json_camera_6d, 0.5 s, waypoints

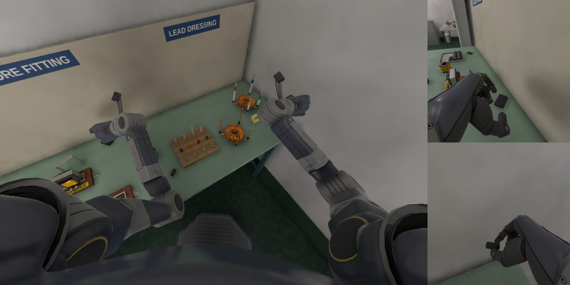R 330 -179 623, 20 -32 93, 97 -5 -22, 4, tips 16 32 124, 16 59 125, 6 44 68, -10 42 61, -21 41 54. L -451 -61 649, -35 -5 94, 91 -27 32, 29, tips 16 -16 107, 16 -77 108, 6 -44 74, -10 -40 66, -22 -39 60. Base. Head 4 57. Camera 1424, 0 -54 -84
{"right": {"position": [0.330, -0.179, 0.623], "rotation": [-0.113, -0.948, -0.298, 0.973, -0.046, -0.225], "gripper": 0.004, "thumb": [0.016, 0.032, 0.124], "index": [0.016, 0.059, 0.125], "middle": [0.006, 0.044, 0.068], "ring": [-0.010, 0.042, 0.061], "little": [-0.021, 0.041, 0.054]}, "left": {"position": [-0.451, -0.061, 0.649], "rotation": [-0.232, -0.963, -0.140, 0.908, -0.266, 0.325], "gripper": 0.029, "thumb": [0.016, -0.016, 0.107], "index": [0.016, -0.077, 0.108], "middle": [0.006, -0.044, 0.074], "ring": [-0.010, -0.040, 0.066], "little": [-0.022, -0.039, 0.060]}, "base": [0.000, 0.000, 0.000], "head": [0.067, 0.997]}

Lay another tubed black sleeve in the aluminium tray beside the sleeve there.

{"right": {"position": [0.330, -0.179, 0.623], "rotation": [-0.113, -0.947, -0.299, 0.973, -0.045, -0.225], "gripper": 0.000, "thumb": [0.017, 0.037, 0.123], "index": [0.017, 0.055, 0.124], "middle": [0.006, 0.044, 0.068], "ring": [-0.010, 0.042, 0.061], "little": [-0.021, 0.041, 0.054]}, "left": {"position": [-0.498, -0.031, 0.686], "rotation": [-0.663, -0.706, -0.249, 0.552, -0.686, 0.474], "gripper": 0.029, "thumb": [0.016, -0.016, 0.107], "index": [0.016, -0.077, 0.108], "middle": [0.006, -0.044, 0.074], "ring": [-0.010, -0.040, 0.066], "little": [-0.022, -0.039, 0.060]}, "base": [0.000, 0.000, 0.000], "head": [0.068, 0.995]}
